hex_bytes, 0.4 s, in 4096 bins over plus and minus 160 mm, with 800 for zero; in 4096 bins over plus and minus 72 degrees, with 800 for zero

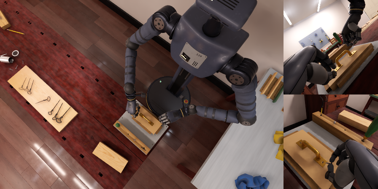R -15 1155 192, 40 90 -14, -33 0 -94, 0, tips 18 36 106, 19 56 107, 6 44 68, -10 41 60, -21 40 54. L 149 1137 148, -64 74 -20, 71 67 23, 2, tips 15 -38 124, 21 -55 125, 4 -55 125, -12 -56 121, -28 -58 109. Base. Camera 2089, 1 96 27, 100 -1 0

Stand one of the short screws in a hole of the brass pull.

7FA7D17768B8759606FFF800800800800800800800800800800800800800800800800800800800800800F9E800800800800800800800800800800800800800800800800800800
